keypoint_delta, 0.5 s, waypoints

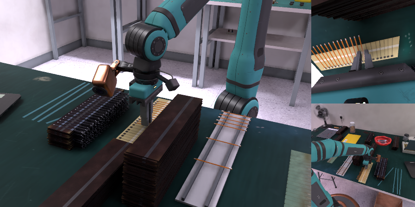R -20 449 754, 0 100 0, -43 0 -90, 10. Camera 470, 1 47 88, 100 -1 0

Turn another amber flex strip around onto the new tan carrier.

R511411478484499504513499498
